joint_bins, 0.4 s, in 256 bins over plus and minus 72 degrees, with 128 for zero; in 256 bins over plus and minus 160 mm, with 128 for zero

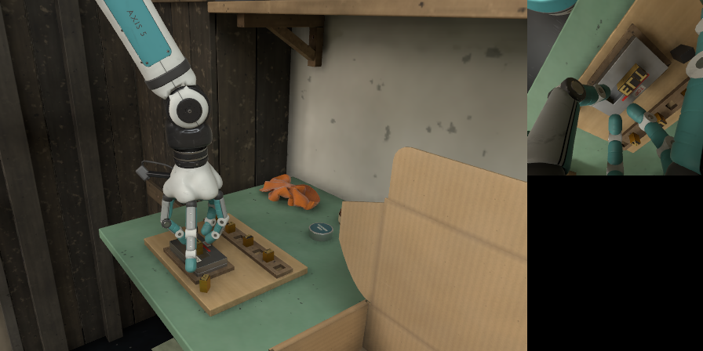R joints -6 44 108 6 26 -5, 565 70 84, 3 5 -100, 99 10 4, 30, tips 0 -23 147, 113 -37 129, 14 19 147, -13 19 147, -112 -36 130. Torso joints 781. Camera 493 -635 478, 25 90 -36, 96 -27 2

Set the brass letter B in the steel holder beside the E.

139 128 128 117 127 76 49 128 128 128 128 128 128 128 128 128 128 128 128 128 128 128 128
